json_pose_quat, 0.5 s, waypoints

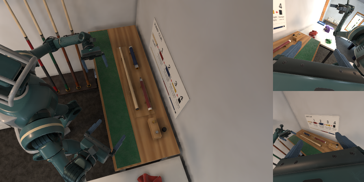R 321 -370 450, 85 46 -25, 48 -88 2, 110. L 420 51 294, -7 -98 -21, -99 4 14, 110. Base. Camera 271 -594 1217, 27 39 -88, 87 -48 5
{"right": {"position": [0.321, -0.370, 0.450], "rotation": [0.144, -0.764, -0.202, -0.596], "gripper": 0.110}, "left": {"position": [0.420, 0.051, 0.294], "rotation": [0.493, 0.569, -0.529, 0.393], "gripper": 0.110}, "base": [0.000, 0.000, 0.000]}

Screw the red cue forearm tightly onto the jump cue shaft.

{"left": {"position": [0.420, 0.052, 0.294], "rotation": [0.493, 0.568, -0.529, 0.393]}, "base": [0.040, -0.074, -0.161]}
